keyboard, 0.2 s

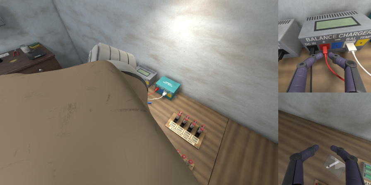R 496 506 -336, 60 77 -22, -35 0 -94, 31, tips 0 -24 146, 0 24 146. L -42 650 707, 53 58 62, 73 6 -68, 12, tips 0 17 146, 0 -11 146. Base. Head 75 50. Camera 1524, 0 77 64, 100 0 0

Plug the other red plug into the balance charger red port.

L> z2 thumb 0 -2 0 index 0 -1 0
